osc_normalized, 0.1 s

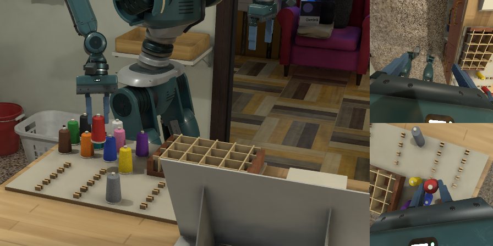R 160 -572 163, 26 -30 -92, -73 -68 1, 33. L 410 -75 323, 0 0 -100, 0 -100 0, 110. Base. Camera 1154 -1819 772, -47 81 -36, 86 51 3

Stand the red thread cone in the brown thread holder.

[0.145, 0.024, 0.020, 0.001, 0.003, 0.077, 1.00, 0.000, 0.000, 0.000, 0.000, 0.000, 0.000, -1.00, 0.000, 0.000, 0.000]
